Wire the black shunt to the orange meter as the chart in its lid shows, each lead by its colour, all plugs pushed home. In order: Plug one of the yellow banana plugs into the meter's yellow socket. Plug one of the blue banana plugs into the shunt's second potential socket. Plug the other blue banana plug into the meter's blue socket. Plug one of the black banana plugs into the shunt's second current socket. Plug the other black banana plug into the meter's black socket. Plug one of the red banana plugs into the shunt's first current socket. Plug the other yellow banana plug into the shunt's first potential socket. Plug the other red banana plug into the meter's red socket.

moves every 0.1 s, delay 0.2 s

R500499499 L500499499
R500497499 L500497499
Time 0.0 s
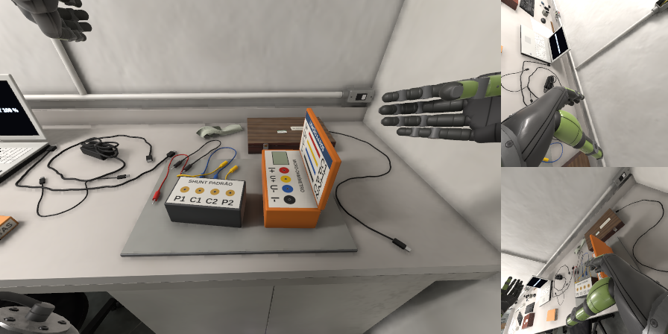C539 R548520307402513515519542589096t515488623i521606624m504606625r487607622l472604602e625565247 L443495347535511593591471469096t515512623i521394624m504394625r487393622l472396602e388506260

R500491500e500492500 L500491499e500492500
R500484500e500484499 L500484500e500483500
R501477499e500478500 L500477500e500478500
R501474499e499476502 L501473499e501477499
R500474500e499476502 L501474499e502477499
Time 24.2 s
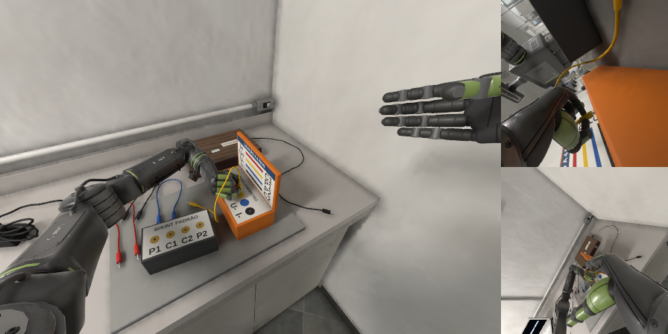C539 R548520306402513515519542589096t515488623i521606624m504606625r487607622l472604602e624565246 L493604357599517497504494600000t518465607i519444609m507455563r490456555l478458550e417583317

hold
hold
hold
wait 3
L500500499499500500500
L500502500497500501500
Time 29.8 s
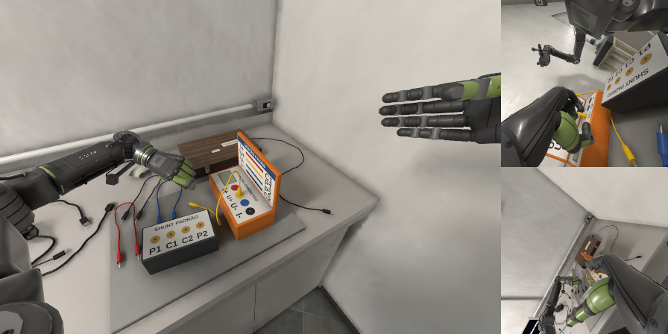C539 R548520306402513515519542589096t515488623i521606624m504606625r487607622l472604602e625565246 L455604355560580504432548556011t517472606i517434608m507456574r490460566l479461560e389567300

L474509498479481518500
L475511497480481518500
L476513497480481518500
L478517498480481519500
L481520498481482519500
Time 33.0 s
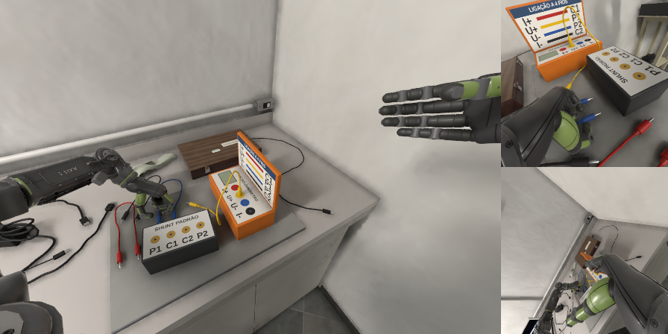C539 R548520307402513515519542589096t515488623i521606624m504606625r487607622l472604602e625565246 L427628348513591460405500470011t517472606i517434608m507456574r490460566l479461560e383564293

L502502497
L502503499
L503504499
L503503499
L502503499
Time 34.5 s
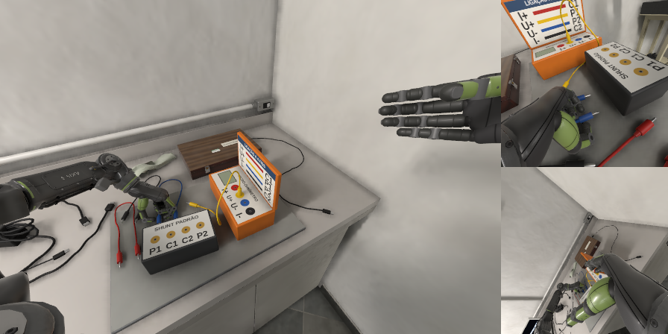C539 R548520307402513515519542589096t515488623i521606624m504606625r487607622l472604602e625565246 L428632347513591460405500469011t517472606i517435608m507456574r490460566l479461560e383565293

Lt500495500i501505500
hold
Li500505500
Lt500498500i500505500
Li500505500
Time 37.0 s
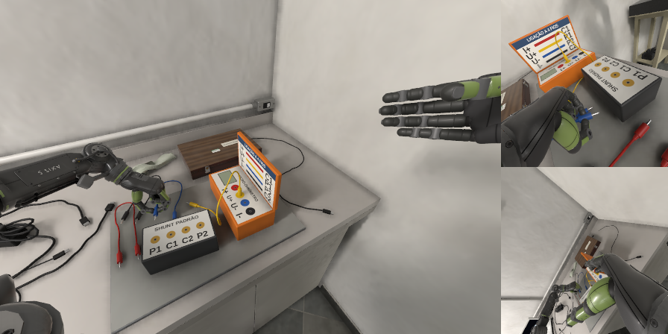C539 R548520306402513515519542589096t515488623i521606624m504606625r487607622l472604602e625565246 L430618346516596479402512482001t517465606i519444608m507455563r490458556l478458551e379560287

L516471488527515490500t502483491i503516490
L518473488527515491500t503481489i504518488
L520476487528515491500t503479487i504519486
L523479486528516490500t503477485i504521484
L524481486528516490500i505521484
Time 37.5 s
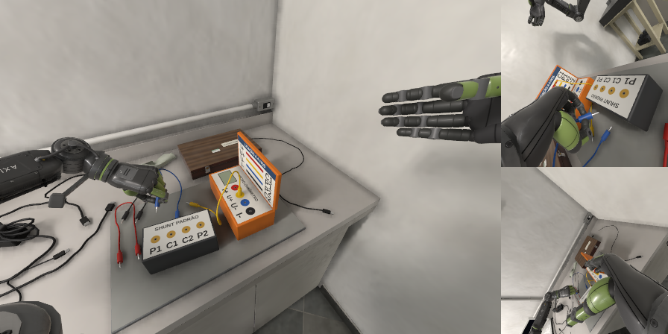C539 R548520307402513515519542589096t515488623i521606624m504606625r487607622l472604602e625565246 L439602342532591524406528522000t518465606i519444608m507455563r490457556l478458551e373552273

L526484486528515491500e497503488
L528487486528515491500
L529491486528516491500
L529495487527515491500
L531499489523513492500
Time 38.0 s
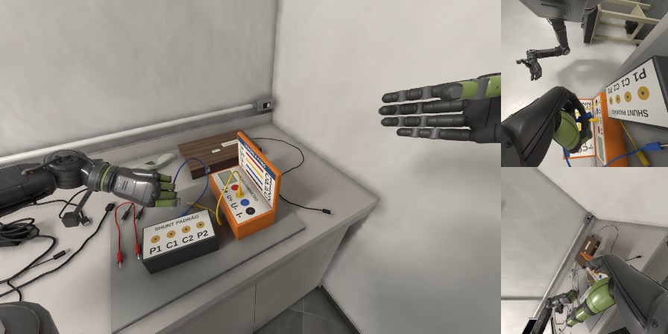C539 R548520307402513515519542589096t515488623i521606624m504606625r487607622l472604602e625565247 L452593336555566552421522557000t518464606i519444608m507455563r490457556l478458551e371551265

L531503490518510494500t503480487i505520485m500500499
L523505494510506497500t503484491i504517489r499499499l500499499
L512505497503502499500t502488494i503513492m500499498
L505503498t501490495i502511494
Lm499500500
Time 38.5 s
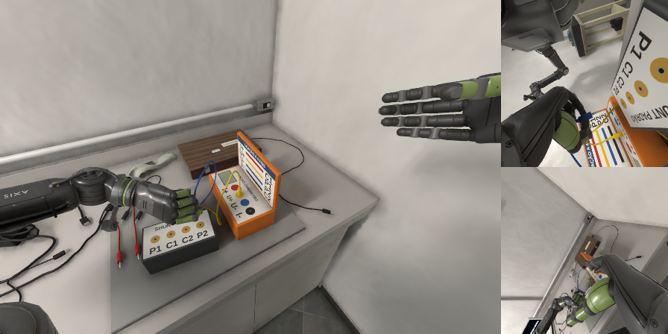C539 R548520307402513515519542589096t515488623i521606624m504606625r487607622l472604602e625565247 L468593332572537558436505577000t518465606i519444608m507455562r490457556l478458551e372554270

Li502511493m500501501
hold
hold
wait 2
L500499499
hold
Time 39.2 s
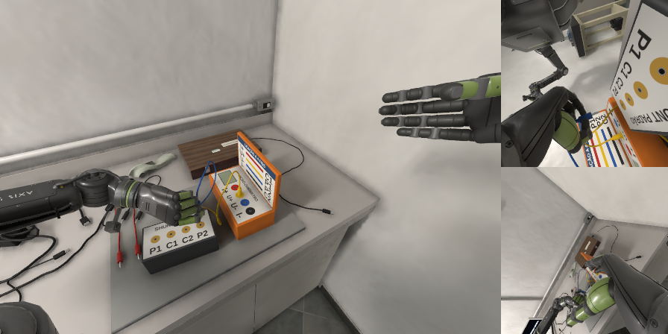C539 R548520307402513515519542589096t515488623i521606624m504606625r487607622l472604602e625565247 L470594332573537558436505577001t518465606i519444608m507455562r489457555l478457550e373554271

L500501499
L499505499501501502500
L498510499502501503500
L498513498503502504500
L498515498
L499515499501501502500
L500512499
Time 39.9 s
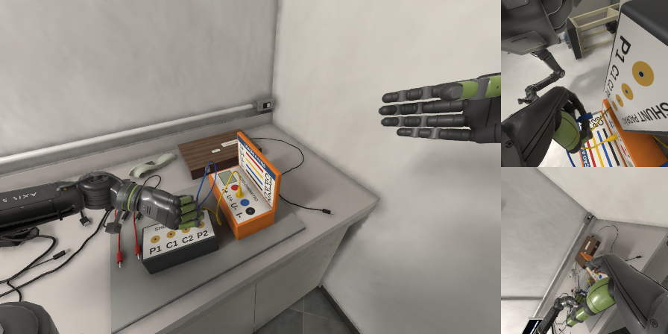C539 R548520307402513515519542589096t515488623i521606624m504606625r487607622l472604602e625565247 L469598332572539558437500578001t518465606i519444608m507455562r489457555l478457550e373554272

L500509498
L500505498
hold
hold
hold
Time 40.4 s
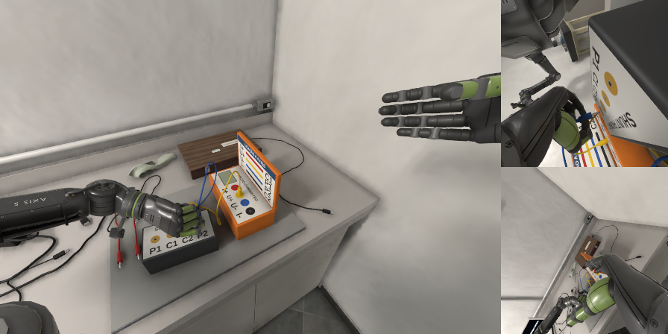C539 R548520307402513515519542589096t515488623i521606624m504606625r487607622l472604602e625565246 L468605332572539557438499579001t518465606i519444608m507455562r489457555l478457550e373555274

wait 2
L501500499
L501501499
L500502499
L500502499
L500502498
L500501498
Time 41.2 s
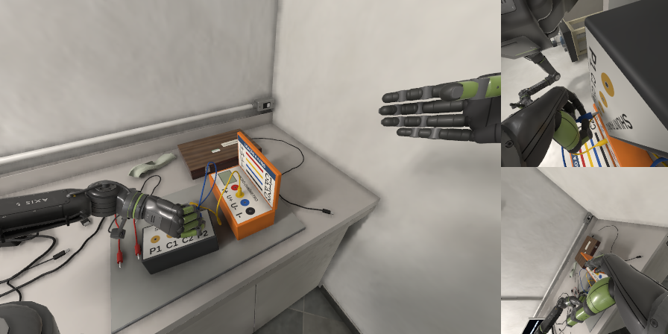C539 R548520307402513515519542589096t515488623i521606624m504606625r487607622l472604602e625565247 L468606332572539557438499579001t518465606i519444608m507455562r489457555l478457550e374555274

L501500499
hold
hold
L500499499
L500499499501500500500
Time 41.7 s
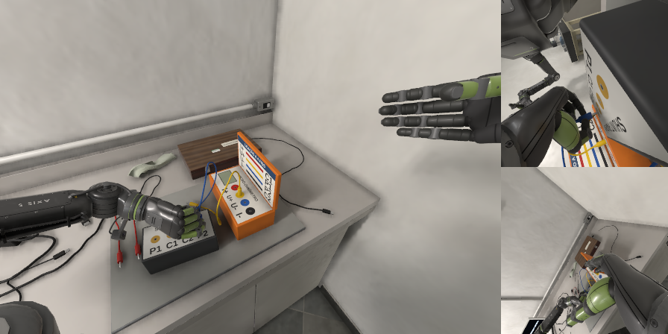C539 R548520307402513515519542589096t515488623i521606624m504606625r487607622l472604602e625565247 L468607332572539557438499579000t518465606i519444608m507455562r489457555l478457550e374555274

hold
hold
hold
hold
hold
L500499499
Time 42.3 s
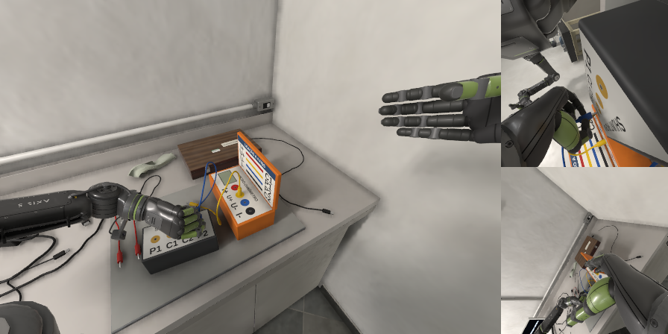C539 R548520307402513515519542589096t515488623i521606624m504606625r487607622l472604602e625565247 L468607332572539558438498579000t518465606i519444608m507455562r489457555l478457550e374555274

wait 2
L500500499499500500500
L499502499497500499500
L499504500496500498500
L500504500497500498500t502489494i503512492r500500501l501501501
L500505500498500499500t502486493i503514490
L499506500t503484491i504516489
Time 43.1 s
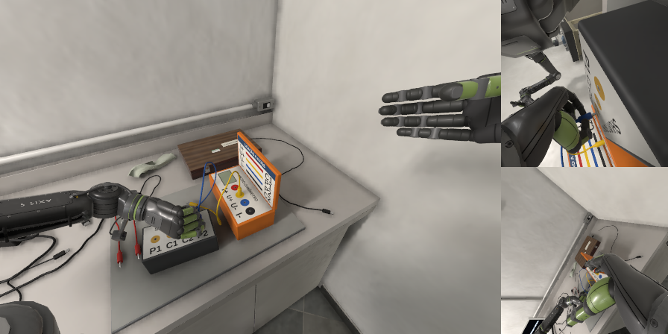C539 R548520307402513515519542589096t515488623i521606624m504606625r487607622l472604602e625565247 L468608332573540556438502579000t517465606i519444608m507455562r489457555l478457550e374556276

L500506499t503482490i504518487
L500507499t504480488i505520485
L500508500t504478487i505521484
L500508500t505478487
L500509500
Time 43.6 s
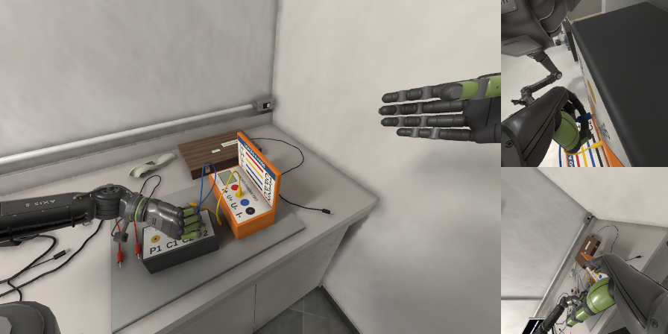C539 R548520307402513515519542589096t515488623i521606624m504606625r487607622l472604602e625565247 L468609332573540555438504579000t516465606i519444608m507455562r490457556l478458551e374556277

L500511500t505478486
L500500501500500500500
L500496501500500500500
hold
hold
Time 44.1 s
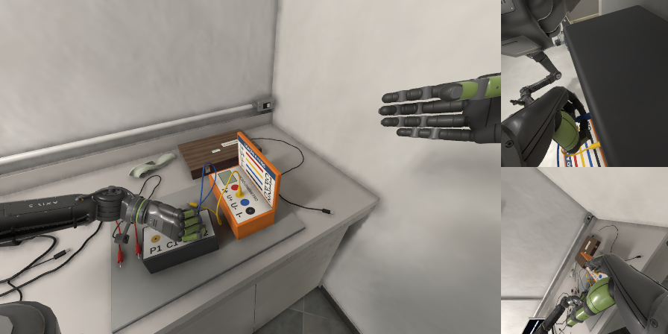C539 R548520307402513515519542589096t515488623i521606624m504606625r487607622l472604602e625565247 L468611332573540555438504579000t516465606i519444608m507455562r490457556l478458551e374556277

hold
hold
hold
L501497500500500501500
hold
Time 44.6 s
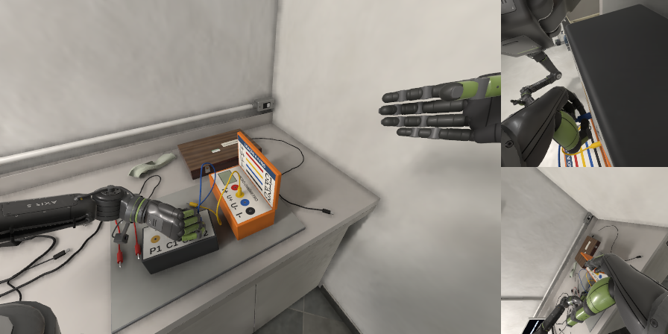C539 R548520307402513515519542589096t515488623i521606624m504606625r487607622l472604602e625565247 L468610332573540555438504578000t517464606i519444608m507455562r490457556l478458551e374556277

L500496500500500500500
hold
L501495500
hold
hold
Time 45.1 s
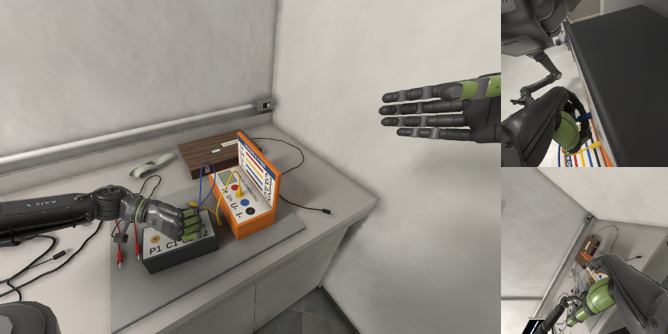C539 R548520307402513515519542589096t515488623i521606624m504606625r487607622l472604602e625565247 L468610332573541555438505578000t517464606i519444608m507455562r490457556l478458551e374556277

L500499499
hold
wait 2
Lt502481488i504519487
Lt501492496i502509496
Lt500501500i500499500
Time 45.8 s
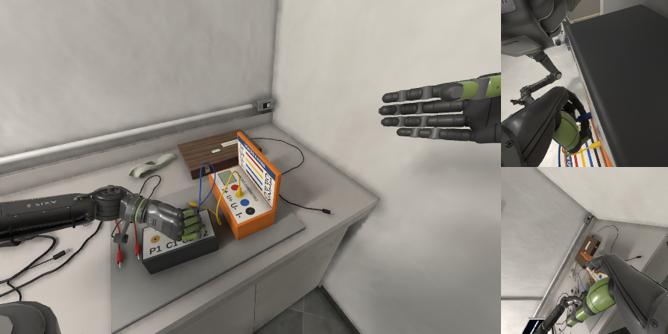C539 R548520307402513515519542589096t515488623i521606624m504606625r487607622l472604602e625565247 L468610332573541555438504578000t517464606i519444608m507455562r490457556l478458551e374556277

Lt500503501i499498500
Lt500505500i499496499
Lt500509501i499491499m500501504r500502503l501502502
Lt500507501i499491499m500501506r500501503l501503503
L501499498t500502500i499494500m500500506r500502506l500502505
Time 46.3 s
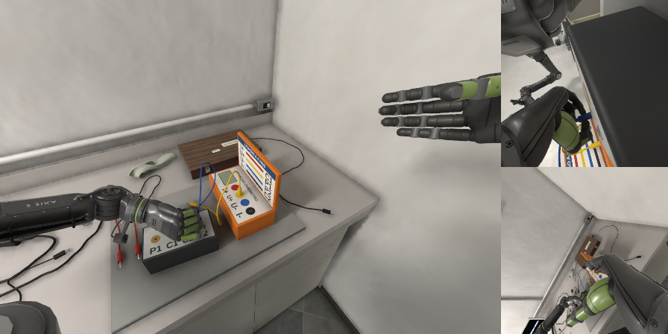C539 R548520307402513515519542589096t515488623i521606624m504606625r487607622l472604602e625565247 L468610332573541555438504578004t517468607i518441608m507455562r490457556l478458551e374556277

L500498498i500499500m500500506r500500504
L496493496i500501500m500500506r500500503l500500502
L491486494500500501500r500500502l501500502
L479476496494501506500t500499500i500501500r500500502
L465468500487502513500r500500502l501500502
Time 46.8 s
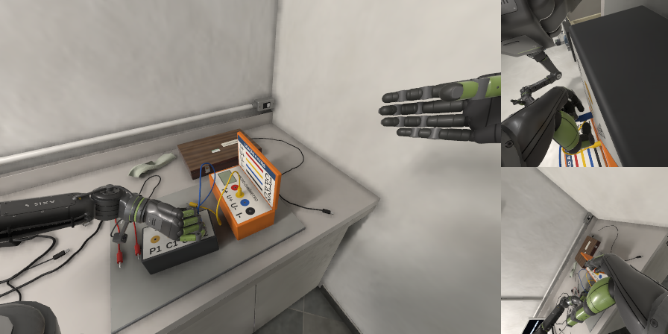C539 R548520307402513515519542589096t515488623i521606624m504606625r487607622l472604602e625565246 L467609332573541555438504578013t517473607i517433608m507456571r490459562l478461556e374556275

L455468511482503519500r500500502l500500502
L453474523479503522500
L459482529482502519500r500501501
L468490529487501513500r500501501
L478496521493501507500
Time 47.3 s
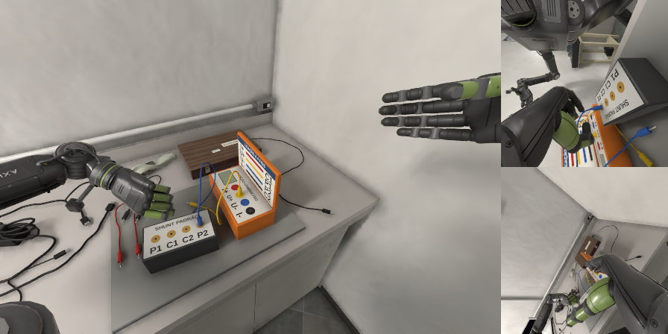C539 R548520307402513515519542589096t515488623i521606624m504606625r487607622l472604602e625565247 L448596335561569538440509580011t517472607i517434607m507456574r490459565l478461559e373553274

L488500511498501503500
L496500503
hold
hold
L501500499
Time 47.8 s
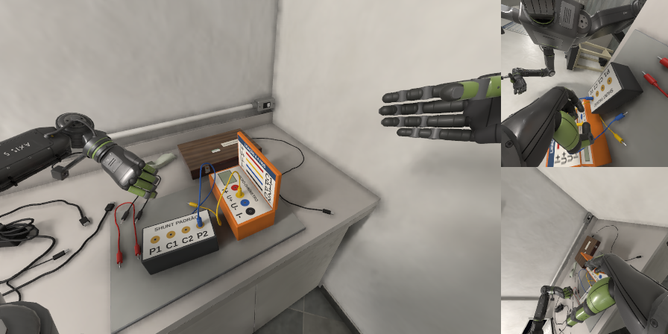C539 R548520306402513515519542589096t515488623i521606624m504606625r487607622l472604602e625565246 L437594344552580528440511580011t517472607i517434607m507456574r490460566l478461559e377556282

hold
hold
hold
hold
hold
